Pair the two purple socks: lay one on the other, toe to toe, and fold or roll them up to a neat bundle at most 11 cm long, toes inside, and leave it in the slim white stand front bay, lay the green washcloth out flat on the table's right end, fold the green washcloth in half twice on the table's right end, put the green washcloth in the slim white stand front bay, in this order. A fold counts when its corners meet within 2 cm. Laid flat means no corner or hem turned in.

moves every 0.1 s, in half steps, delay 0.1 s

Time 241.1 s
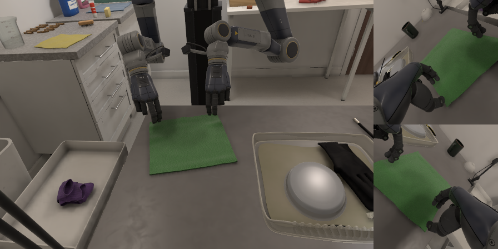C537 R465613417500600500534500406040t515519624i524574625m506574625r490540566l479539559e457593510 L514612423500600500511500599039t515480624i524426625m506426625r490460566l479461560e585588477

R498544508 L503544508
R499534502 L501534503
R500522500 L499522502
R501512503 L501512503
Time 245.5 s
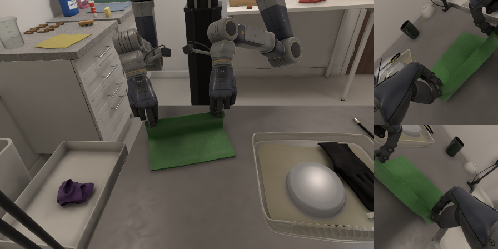C537 R467607401498600507534507406000t513539624i517554625m506554625r490543556l478542551e457592488 L516606407500600508511492599000t515463625i526448626m506448625r490457556l478458551e582585464

R522518441511494506500 L522518453512494499500
R524528429511492506500 L525528443513492498500
R519536433507494504500 L521536443510494498500
R512536450504498502500 L515536454
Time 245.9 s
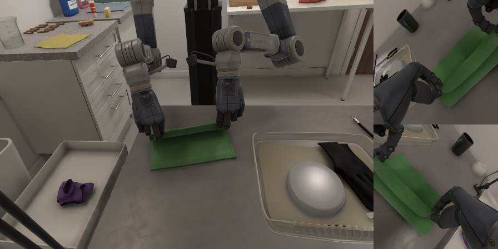C537 R471612388494599515538516409000t513539624i517554625m506554625r490543556l478542551e457588475 L520612396501599516506484598000t515463625i526448626m506448625r490457556l478458551e582583458

R506524471 L509526473
R501512489t506533483i503483493m499485492 L505514491t505464482i494517492m499515491
R499504497t504517492i504494497m500497496r500499502l500500502 L501506498t502481491i497504497m500503496r500501503l500501501
Rt502492499i503511500m500513500r500498507l501497504 Lt501506499i500487500m501485500r500501504l501501504
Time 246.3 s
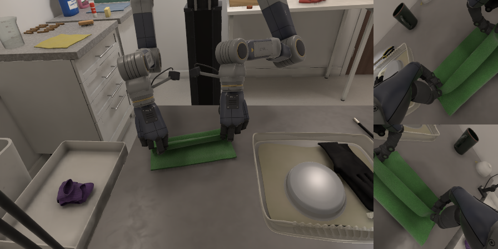C537 R472617382494599516538517409000t515539624i523554625m507554625r490543556l478542551e458586470 L521617391501598518505482598000t514463625i522447626m506448625r490457556l478458551e582582456

Rt499480500i501520500m499518500r500498506l500498506 L502500501t501518500i502481500m500482500r500502508l501502508
Rt500477500i500521500m499520501l500499504 Lt501522500i500483499m500477501r500501505l501502507
Rt500483501i501514500m500512501r500500502l500500502 Li500486500m500486501
Rt500494500i500504500m500505500r500500502l501500502 Lt500506500i500494500m500494501r500500502
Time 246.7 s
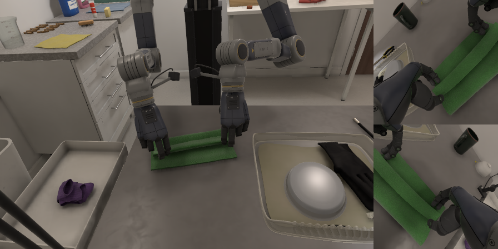C537 R472617382494599516538517409038t515521624i524574625m506574625r490541562l478540556e458586470 L522617391501598517505483598036t515479624i523429625m506427625r490459563l479461558e582582457

Rr500500502 Lr500500502l500500501
Rm500499500r500500502 Lm500501500r500500502
Rr500500502l500500502 Lr500500502
R499494502496500498500t500499500i500502500m500501500 L500494500497500501500t500502500i500498500m500498500
